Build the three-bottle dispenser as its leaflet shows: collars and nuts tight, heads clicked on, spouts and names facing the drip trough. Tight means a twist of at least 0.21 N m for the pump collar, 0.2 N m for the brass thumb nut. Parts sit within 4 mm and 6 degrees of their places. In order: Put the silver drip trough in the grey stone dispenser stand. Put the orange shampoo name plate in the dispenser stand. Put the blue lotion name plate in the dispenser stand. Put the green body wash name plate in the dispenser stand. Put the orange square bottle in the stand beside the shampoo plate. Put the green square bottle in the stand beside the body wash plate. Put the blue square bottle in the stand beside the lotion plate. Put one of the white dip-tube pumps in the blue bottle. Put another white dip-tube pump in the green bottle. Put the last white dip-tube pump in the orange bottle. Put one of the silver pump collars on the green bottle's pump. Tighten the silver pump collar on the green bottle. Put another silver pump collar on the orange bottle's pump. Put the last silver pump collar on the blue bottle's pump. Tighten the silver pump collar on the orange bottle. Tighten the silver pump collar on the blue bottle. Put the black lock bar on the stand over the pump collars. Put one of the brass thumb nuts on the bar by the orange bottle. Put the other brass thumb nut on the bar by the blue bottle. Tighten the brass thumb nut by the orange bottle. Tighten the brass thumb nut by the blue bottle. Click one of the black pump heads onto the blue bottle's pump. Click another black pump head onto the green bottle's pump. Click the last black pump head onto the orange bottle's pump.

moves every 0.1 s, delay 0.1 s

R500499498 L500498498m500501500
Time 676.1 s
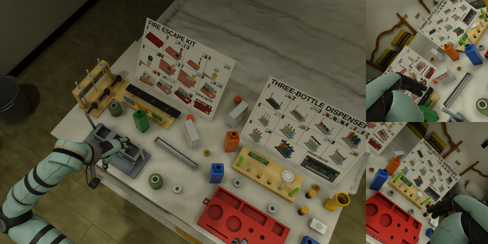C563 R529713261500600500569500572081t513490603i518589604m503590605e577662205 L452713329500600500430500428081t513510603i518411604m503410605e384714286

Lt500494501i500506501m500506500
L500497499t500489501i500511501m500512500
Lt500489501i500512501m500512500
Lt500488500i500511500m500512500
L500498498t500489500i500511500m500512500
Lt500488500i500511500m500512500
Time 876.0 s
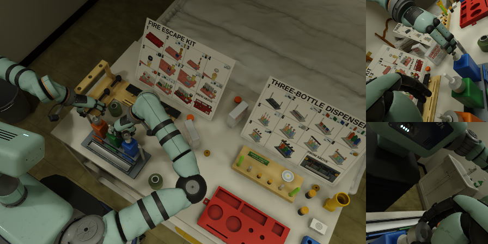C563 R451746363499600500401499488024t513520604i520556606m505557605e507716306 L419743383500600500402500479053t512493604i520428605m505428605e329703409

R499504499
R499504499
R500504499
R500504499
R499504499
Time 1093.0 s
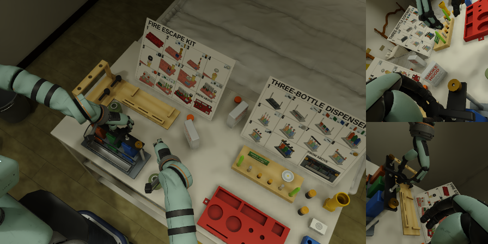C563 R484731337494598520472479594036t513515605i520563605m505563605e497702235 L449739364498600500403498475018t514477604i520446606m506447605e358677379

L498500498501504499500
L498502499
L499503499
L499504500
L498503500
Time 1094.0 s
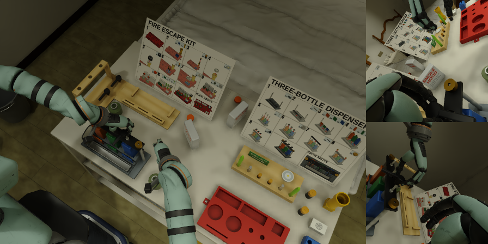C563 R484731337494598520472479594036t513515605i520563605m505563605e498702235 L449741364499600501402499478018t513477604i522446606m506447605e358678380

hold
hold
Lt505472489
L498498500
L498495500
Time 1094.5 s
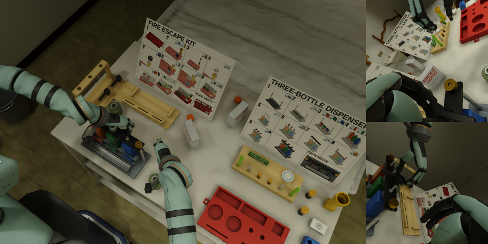C563 R484731337494598520472479594036t513515605i520563605m505563605e497702235 L449741363499600501402499478018t513477604i522446606m506447605e358678380

L498493499
L499494499
hold
hold
hold
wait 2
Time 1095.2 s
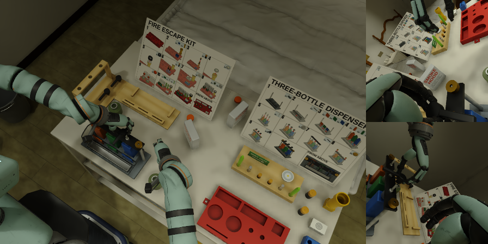C563 R484731337494598520472479594036t513515605i520563605m505563605e497702235 L449739363499600501402499478018t513477604i522446606m506447605e357678380

L497498500
hold
hold
hold
L499499500498499499500
L499500501495496499500
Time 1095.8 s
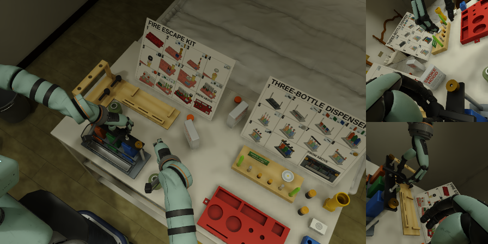C563 R484731337494598520472479594036t513515605i520563605m505563605e497702235 L449739364499600500403499478018t513477604i522446606m506447605e357678380

L499502501495496499500
L499503500
L498503500
L498503499
L498503499
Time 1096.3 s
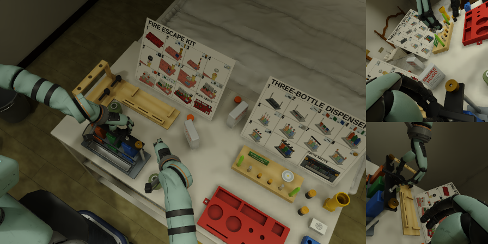C563 R484731337494598520472479594036t513515605i520563605m505563605e497702235 L449741364500600496403499474018t513477604i522446606m506447605e357679381

L499505500
L499499500
hold
L499499500
hold
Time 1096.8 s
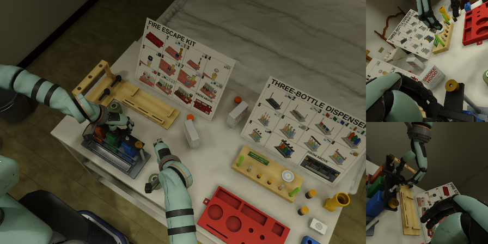C563 R484731337494598520472479594036t513515605i520563605m505563605e498702235 L449741364500600496403499474018t514477604i522446606m506448605e357679381

hold
hold
Li496517493
L499500500
hold
L498501499
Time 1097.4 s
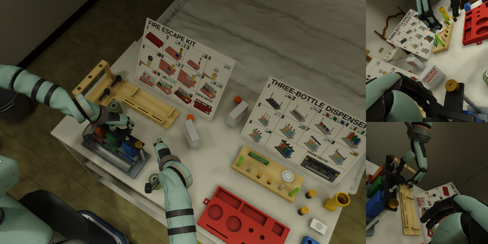C563 R484731337494598520472479594036t513515605i520563605m505563605e497702235 L449741364500600496403499474018t514477604i521446605m506448605e357679381

hold
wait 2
L499499500
L498499500
L498499500
L499498499
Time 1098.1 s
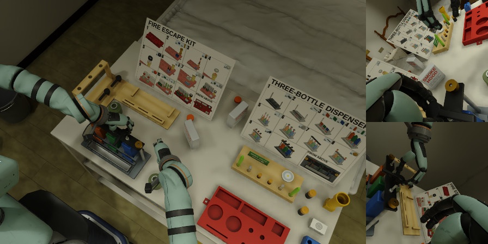C563 R484731337494598520472479594036t513515605i520563605m505563605e497702235 L449741364500600496403499474018t514477604i521446605m506448605e357679381

L500498499
L499499499
L498500499
L498501499m499513494
hold
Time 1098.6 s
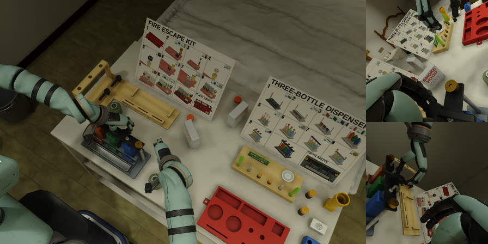C563 R484731337494598520472479594036t513515605i520563605m505563605e497702235 L449741364500600496403499474018t514477604i521446605m506448605e357679381

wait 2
L498500500
L497499499
L497499499
L497498500
L497499501
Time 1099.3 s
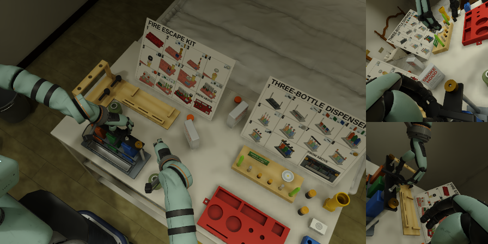C563 R484731337494598520472479594036t513515605i520563605m505563605e497702235 L449741363500600496403499474018t514477604i521446605m506448605e356679381

L498500500
L499500499
L499501499
hold
hold
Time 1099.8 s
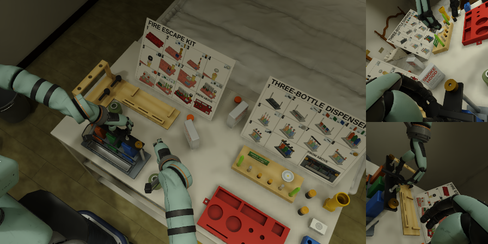C563 R484731337494598520472479594036t513515605i520563605m505563605e497702235 L448741364500600496403499474018t514477604i521446605m506448605e356679381

L499499501
L499499502
hold
L499498500
L500498500
L499500500
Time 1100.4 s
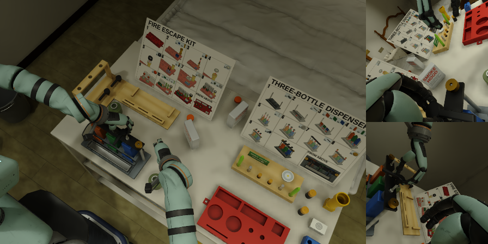C563 R484731337494598520472479594036t513515605i520563605m505563605e497702235 L449741364500600496403499474018t514477604i521446605m506448605e356680381

hold
L498501499
hold
hold
hold
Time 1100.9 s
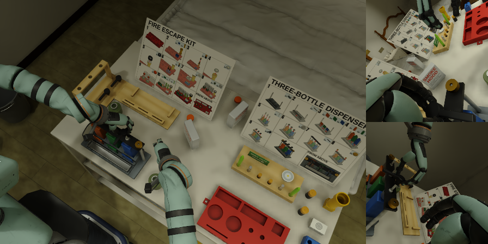C563 R484731337494598520472479594036t513515605i520563605m505563605e497702235 L449741364500600496403499474018t514477604i521446605m506448605e356680381

L500499500
L500499499
L500499499
L500498498
L499499497
L497500498
